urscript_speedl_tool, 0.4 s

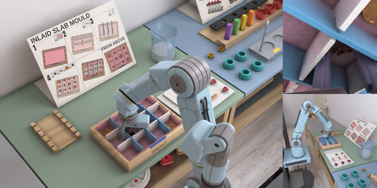R -45 1205 986, 0 100 0, 100 0 -6, 31. Base. Camera 2014, 0 71 70, 100 0 0

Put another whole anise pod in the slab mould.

speedl(in_tool([0.004, 0.005, -0.112, 0.00, 0.00, 0.01]), a=5)
rq_move(146)
set_base([0.000, 0.000, 0.000])
